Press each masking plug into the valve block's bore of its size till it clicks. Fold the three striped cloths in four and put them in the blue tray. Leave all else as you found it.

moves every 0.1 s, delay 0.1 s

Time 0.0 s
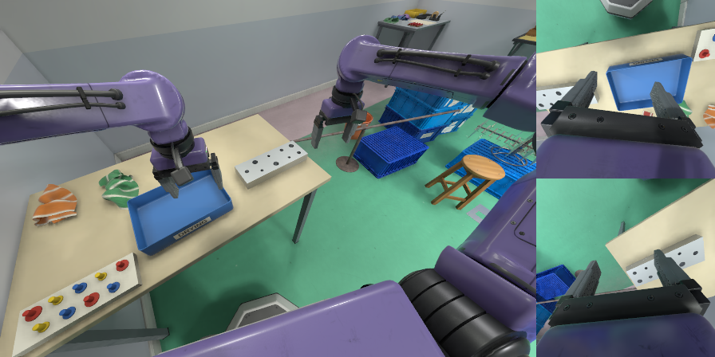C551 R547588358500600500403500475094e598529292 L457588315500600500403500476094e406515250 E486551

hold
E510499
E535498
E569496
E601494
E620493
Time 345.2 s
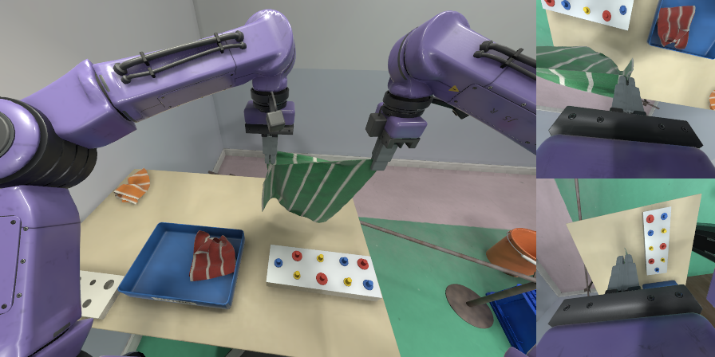C544 R562567329508600499489500401002e611540270 L501566335501600500401501510002e429529294 E503544

R498502489 L497507488
R497503485 L496510484
R496506483 L496515481
R496508481 L496520480500501501500
R496512483 L496523481e487506501
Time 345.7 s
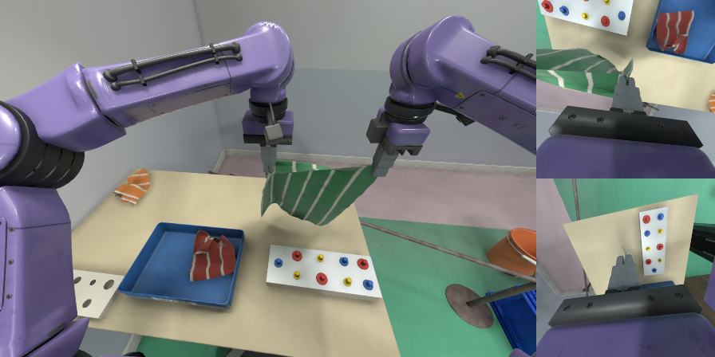C544 R561568324508600500489501401002e613540268 L500570330502600500401501510002e425529293 E503544

R497515485 L496526483e488508503
R498518490 L497528488500500501500e491510505
R499520495 L497530494500500501500e494510507
R500523501 L499531501e497512509
R501526507 L499530507e499513510
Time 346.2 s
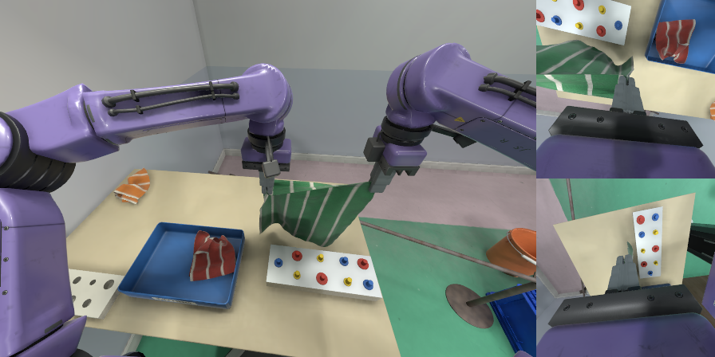C544 R560575318508600500489500401002e616543266 L499582323501600500401500511002e420532294 E503544

R502528512 L499529512e502514510
R502528515 L500527515e503515510
R502526517 L500525518e505515510
R503524519 L500523520e506514510
R503521522 L501521523e508514510
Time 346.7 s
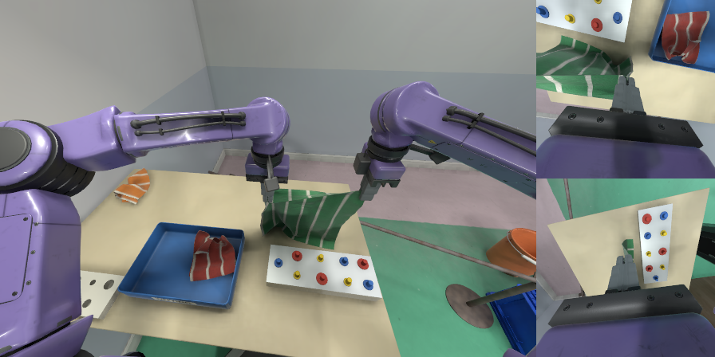C544 R560587323508600499489500401002e617550269 L500594328500600500401500511002e421538298 E503544

R503520524 L501520524e509514510
R503518525 L501518526e510514510
R504517526 L501517527e511513509
R504517527 L501516527e512513509
R504517527 L501516526e512514508
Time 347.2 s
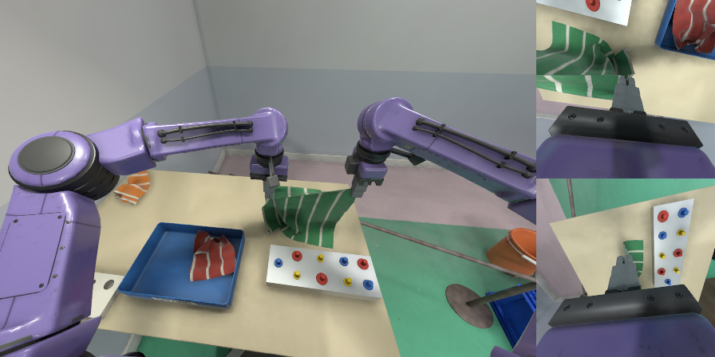C544 R561596334508600499489500401002e615555275 L501602339500600500401501511002e425545302 E503544

R504517526 L501516526e513514508
R503517526 L501517526e513514507
R503518526 L501518525e513514507
R504518526 L501518525e514515507
R504518525 L501518525e514515506
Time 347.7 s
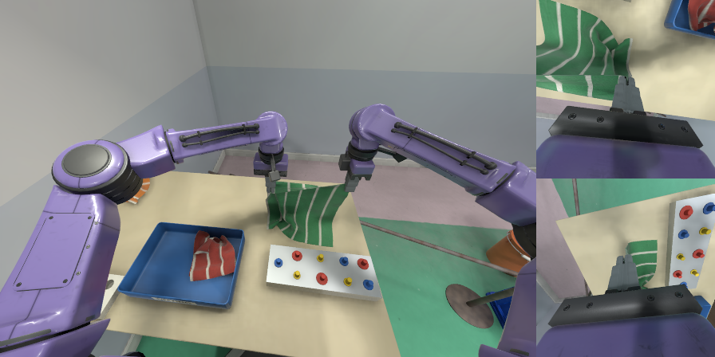C544 R563603345508600499489500401002e611559281 L502609351500600500401500511002e431551306 E503544

R504518525 L501517525e516516506
R503518526 L501517524
R503518526 L500517524
R503516523e487513513 L500515522
R503513520 L500513519
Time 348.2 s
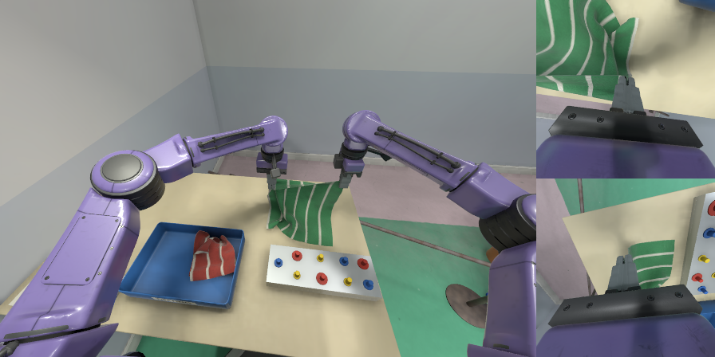C544 R564612357508600499489500401002e605564288 L503617361500600500401500511002e438558308 E503544

R503510515 L500511514
R502508511 L500508511
R501505506
R501502503 L498502503
hold
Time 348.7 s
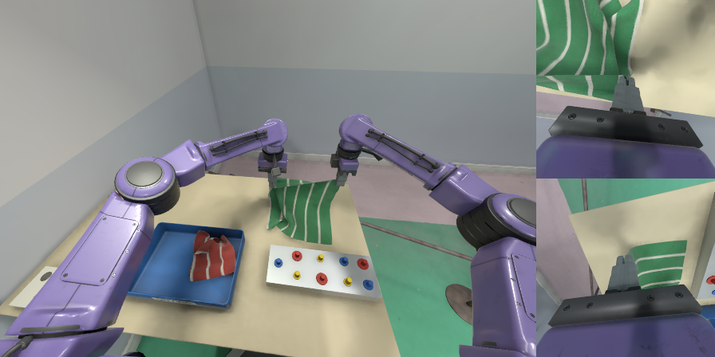C544 R565616363508600499489500401002e601568291 L504621368501600500401501511002e443562309 E503544

hold
hold
hold
R500495498500500499500 L497495499
R499489496 L496489497
R497480493 L495481493
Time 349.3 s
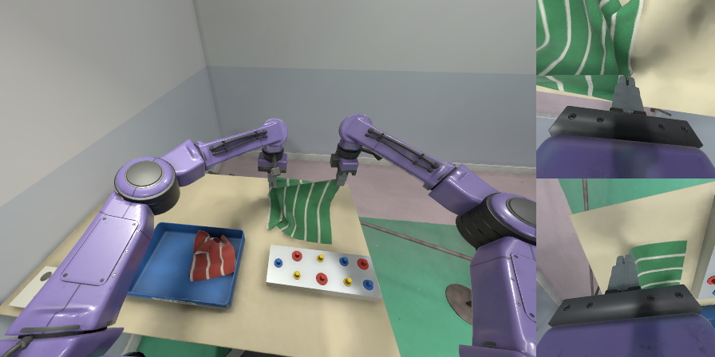C544 R565616363508600499489500401002e601567291 L504620367501600500401501511002e443561309 E503544

R496474490500500498500 L494475491e490488498
R493466488 L493468488e488484497
R491462487500500498500 L491464487e487480495
R489459486499500498500 L490461486e487478494
R488459485499500498500 L489462485e486479493
